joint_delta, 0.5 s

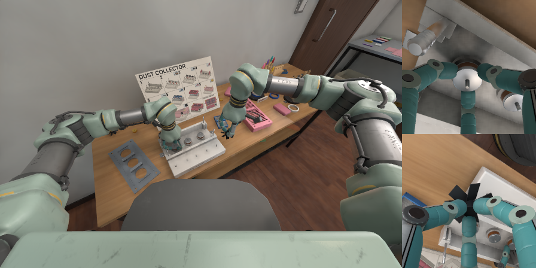R joints 88 33 -91 104 -122 104 99, 478 -122 131, -3 6 -100, -49 87 7, 11, tips 0 -12 145, 13 7 146, -12 7 146. L joints 70 32 -85 104 -142 107 36, 465 131 28, 0 -1 -100, 100 -1 0, 26, tips 0 19 144, 18 -12 144, -19 -12 144. Torso joints 344. Base. Head 0 52. Camera 98 -1 592, 62 0 -79, 0 -100 0

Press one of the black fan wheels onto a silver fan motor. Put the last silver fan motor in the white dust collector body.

R501499500498501500498489t500507497i483494491m517494491 L501501498501501501501490t500501500i500500501m500500501 B500500500
